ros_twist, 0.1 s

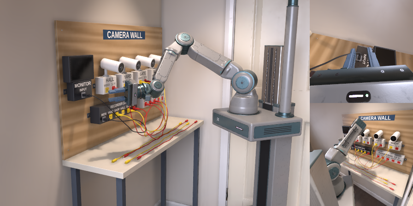R 752 -24 290, 99 10 -7, 4 29 96, 29. Base. Camera 1076 1418 542, -34 -92 -19, -94 35 0

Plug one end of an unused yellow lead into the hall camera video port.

twist: {linear: {x: -0.079, y: 0.105, z: -0.030}, angular: {x: -0.58, y: 0.11, z: 0.29}}
gripper: {position: 0.029}
cmd_vel: {linear: {x: 0.000, y: 0.000}, angular: {z: 0.00}}
